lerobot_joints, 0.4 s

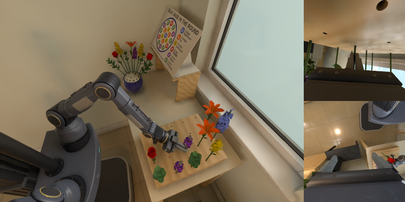R joints 35 -13 19 82 -15 104 -20, 283 -378 408, 0 0 -100, 0 100 0, 110. L joints -23 64 -11 91 -14 -27 -2, 647 -50 36, 74 -45 -50, 52 86 0, 5. Torso joints 518. Base. Camera 458 -298 806, 8 63 -77, 98 -20 -6
{"right_j1.pos": 34.5, "right_j2.pos": -13.1, "right_j3.pos": 19.5, "right_j4.pos": 82.0, "right_j5.pos": -15.5, "right_j6.pos": 104.5, "right_j7.pos": -20.0, "right_grip.pos": 100, "left_j1.pos": -23.0, "left_j2.pos": 63.6, "left_j3.pos": -10.9, "left_j4.pos": 91.4, "left_j5.pos": -14.1, "left_j6.pos": -27.1, "left_j7.pos": -1.9, "left_grip.pos": 4, "t1.pos": 517.5, "forward.pos": 0.0, "left.pos": 0.0, "turn_left.pos": 0.0}

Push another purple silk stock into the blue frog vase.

{"right_j1.pos": 34.5, "right_j2.pos": -13.1, "right_j3.pos": 19.5, "right_j4.pos": 82.0, "right_j5.pos": -15.5, "right_j6.pos": 104.5, "right_j7.pos": -20.0, "right_grip.pos": 100, "left_j1.pos": -24.6, "left_j2.pos": 57.2, "left_j3.pos": -10.6, "left_j4.pos": 92.8, "left_j5.pos": -14.0, "left_j6.pos": -22.0, "left_j7.pos": -1.8, "left_grip.pos": 0, "t1.pos": 517.5, "forward.pos": 0.0, "left.pos": 0.0, "turn_left.pos": 0.0}
